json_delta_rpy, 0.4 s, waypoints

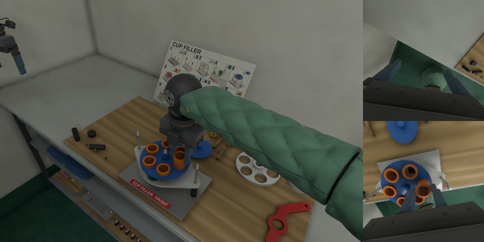R 603 -314 159, 0 0 -100, -24 -97 0, 39. L 714 404 238, 0 0 -100, 0 -100 0, 110. Base. Camera 167 -450 647, 75 24 -62, 33 -94 4

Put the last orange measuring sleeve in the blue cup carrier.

{"right": {"position": {"x": -0.9, "y": 0.2, "z": -19.7}, "rotation": {"roll": -0.5, "pitch": 0.1, "yaw": 0.0}, "grip": 0.30}, "left": {"position": {"x": -0.1, "y": 0.0, "z": 0.1}}}
